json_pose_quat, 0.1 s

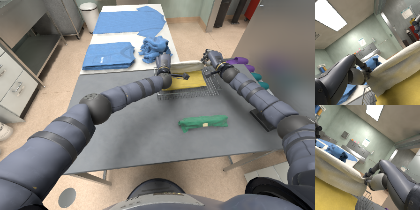R 757 -344 958, 68 14 -72, 72 6 69, 4, tips 12 43 123, 22 54 127, 4 71 123, -12 53 120, -28 58 110. L 754 -125 958, 68 -13 -72, -72 4 -69, 1, tips 12 -46 123, 23 -54 127, 4 -70 124, -13 -54 121, -28 -59 109. Base. Head -6 54. Camera 123 -8 1442, 58 -6 -81, -10 -99 0
{"right": {"position": [0.757, -0.344, 0.958], "rotation": [0.223, 0.617, 0.692, 0.303], "gripper": 0.004, "thumb": [0.012, 0.043, 0.123], "index": [0.022, 0.054, 0.127], "middle": [0.004, 0.071, 0.123], "ring": [-0.012, 0.053, 0.120], "little": [-0.028, 0.058, 0.110]}, "left": {"position": [0.754, -0.125, 0.958], "rotation": [0.225, -0.623, 0.687, -0.300], "gripper": 0.001, "thumb": [0.012, -0.046, 0.123], "index": [0.023, -0.054, 0.127], "middle": [0.004, -0.070, 0.124], "ring": [-0.013, -0.054, 0.121], "little": [-0.028, -0.059, 0.109]}, "base": [0.000, 0.000, 0.000], "head": [-0.102, 0.948]}

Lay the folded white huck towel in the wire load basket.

{"right": {"position": [0.755, -0.345, 0.957], "rotation": [0.224, 0.617, 0.692, 0.302], "gripper": 0.000, "thumb": [0.019, 0.071, 0.109], "index": [0.019, 0.030, 0.116], "ring": [-0.012, 0.054, 0.120], "little": [-0.027, 0.058, 0.110]}, "left": {"position": [0.753, -0.124, 0.956], "rotation": [0.226, -0.623, 0.687, -0.300], "gripper": 0.000, "thumb": [0.019, -0.072, 0.109], "index": [0.018, -0.030, 0.116], "little": [-0.027, -0.060, 0.109]}, "head": [-0.105, 0.947]}
